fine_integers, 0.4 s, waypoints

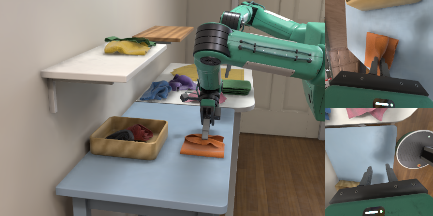R 458 -136 985, 14 4 -99, -98 -17 -15, 40. L 481 174 828, 0 72 -70, 0 -70 -72, 9. Base. Camera 376 1408 1328, 19 -93 -31, -98 -21 1
45763,-13649,98453,-23063,19417,-1204,4026,48076,17361,82783,-23412,-49,-9,856,0,0,0

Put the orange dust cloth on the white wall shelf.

45760,-13629,98458,-23067,19418,-1206,4026,48056,17362,82785,-23404,-56,-20,1567,3,0,3
